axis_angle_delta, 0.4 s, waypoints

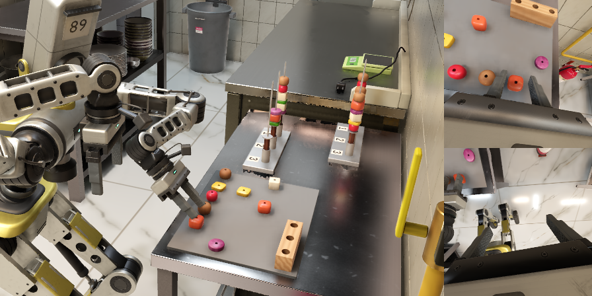R 279 -292 276, 0 0 -100, 0 -100 0, 110. L 423 -70 65, 70 -11 -71, -16 -99 0, 45. Base. Camera 603 -1158 812, -10 88 -46, 99 14 5

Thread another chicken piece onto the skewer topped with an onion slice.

right position: 0.0 0.0 0.0
left position: 0.0 0.0 -3.6; rotation: 0.04 -0.12 0.99 0.5
base: 0.0 0.0 0.0
